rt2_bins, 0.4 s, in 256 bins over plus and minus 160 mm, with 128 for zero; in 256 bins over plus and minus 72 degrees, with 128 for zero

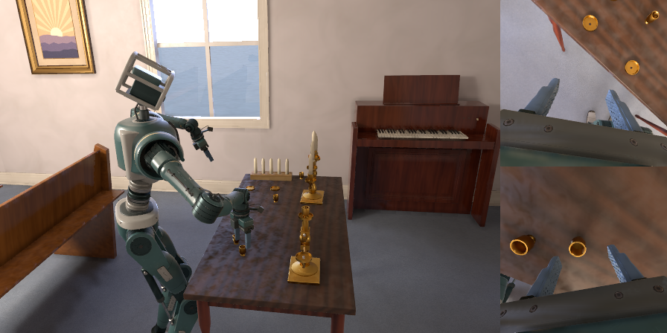R 343 -277 73, 0 0 -100, 23 -97 0, 73. L 379 388 237, 41 -1 -91, -1 -100 1, 73. Base. Camera -88 -1654 930, 31 89 -34, 94 -34 -3

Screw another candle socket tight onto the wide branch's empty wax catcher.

0 125 138 124 128 129 131 87 128 128 128 128 128 128 85 128 128 128
